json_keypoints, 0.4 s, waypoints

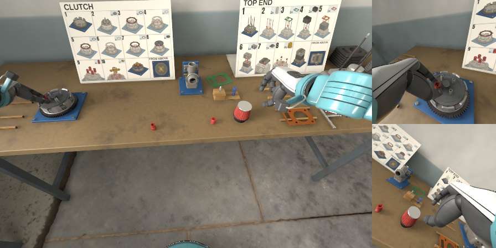R 527 -261 949, 32 11 -94, 95 -5 32, 21, tips 15 21 125, 16 72 125, 7 43 74. L 648 475 867, 37 -39 -84, -71 -71 1, 7, tips 15 -30 124, 16 -60 126, 7 -45 62. Base. Camera 164 -5 1301, 61 -4 -79, -7 -100 0
{"right": {"points": [488.4, -273.9, 1062.4, 507.0, -259.6, 942.9, 546.2, -261.6, 955.9], "thumb": [15.3, 21.5, 124.6], "index": [15.5, 72.3, 125.3], "middle": [6.6, 43.4, 74.5]}, "left": {"points": [603.4, 521.1, 967.7, 638.4, 464.9, 866.7, 657.8, 484.3, 866.3], "thumb": [15.2, -30.0, 124.2], "index": [15.7, -60.1, 125.7], "middle": [6.9, -44.7, 62.5]}, "base": [0.0, 0.0, 0.000]}

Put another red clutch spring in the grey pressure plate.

{"right": {"points": [523.4, -249.5, 1042.0, 519.6, -211.7, 926.3, 560.2, -211.0, 932.5], "thumb": [15.9, 22.3, 123.8], "index": [15.7, 72.3, 125.6], "middle": [6.5, 44.1, 74.1]}, "left": {"points": [598.6, 520.6, 988.2, 627.9, 460.0, 886.6, 658.3, 490.0, 886.5], "thumb": [15.1, -20.9, 124.2], "index": [14.7, -72.3, 125.6], "middle": [6.4, -43.6, 68.8]}, "base": [0.1, 0.3, 0.000]}
